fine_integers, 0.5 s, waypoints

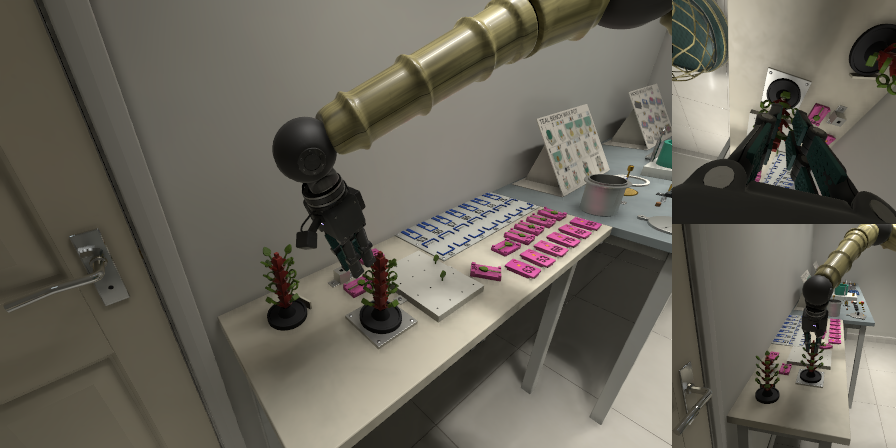R 770 168 185, 0 -36 -93, 100 -3 2, 17. Camera 400 473 506, 72 -52 -46, -61 -79 -7
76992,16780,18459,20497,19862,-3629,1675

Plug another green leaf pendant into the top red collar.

76977,15980,17472,20503,19863,-3629,0
